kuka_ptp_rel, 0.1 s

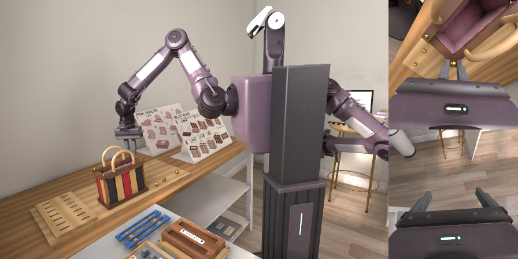R joints -49 31 12 126 25 -60 51, 322 -478 -6, 40 -55 -73, -81 -59 0, 110. L joints 143 14 111 115 36 32 124, 263 563 171, 0 0 -100, 20 98 0, 17. Torso joints 663. Base. Camera -743 419 542, 95 -14 -27, -16 -98 -6

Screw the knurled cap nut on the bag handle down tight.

L: PTP_REL {A1 -1.65, A2 -0.49, A3 -0.91, A4 -0.21, A5 2.44, A6 -0.53, A7 -8.98}
L: GRIP(0.0)
